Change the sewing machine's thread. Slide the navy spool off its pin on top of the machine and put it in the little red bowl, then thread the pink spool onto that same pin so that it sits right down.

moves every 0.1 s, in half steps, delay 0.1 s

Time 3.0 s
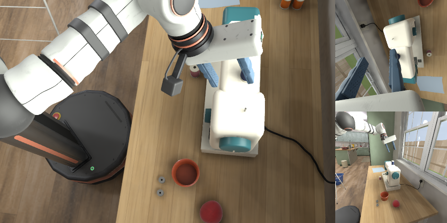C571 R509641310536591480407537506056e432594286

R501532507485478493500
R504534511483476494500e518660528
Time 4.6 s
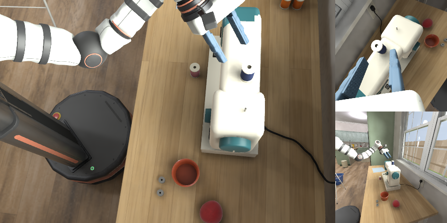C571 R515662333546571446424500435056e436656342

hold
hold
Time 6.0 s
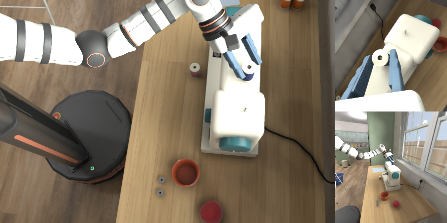C571 R526673328546571446424500435042e439653340

R501500503498500499460
R497498501500500500468
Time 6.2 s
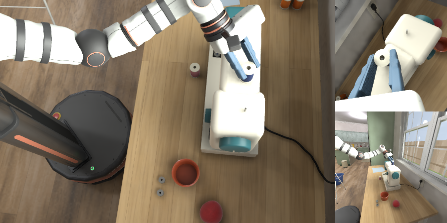C571 R527674328546571446424500435031e439652340

hold
hold
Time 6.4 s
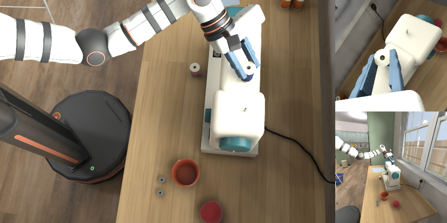C571 R527673328546571446424500435031e439652341

hold
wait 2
R498478499
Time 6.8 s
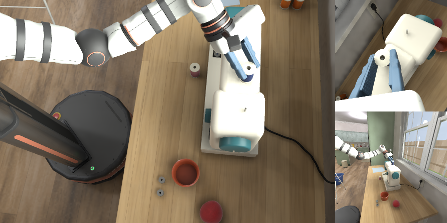C571 R527674328546571446424500435031e439652340

R498456499
R496444500
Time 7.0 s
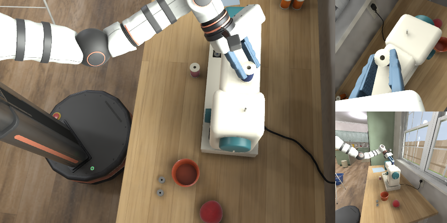C571 R527672328546571446424500435031e439651341

R493444501
R483456503500498500500
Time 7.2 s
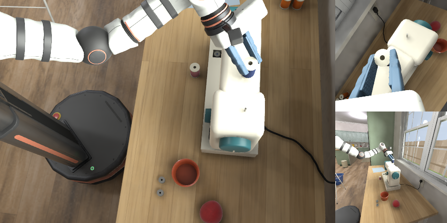C571 R527666328546571447424500435031e441650341

R469474506498496499500
R440500512498492499500
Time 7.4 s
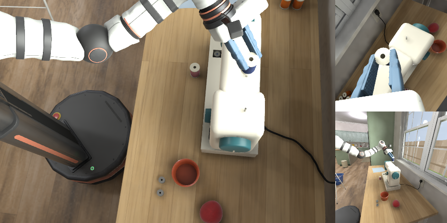C571 R526661328546571447425500434029e441649341

R413522518500490500500
R405536516501490498500
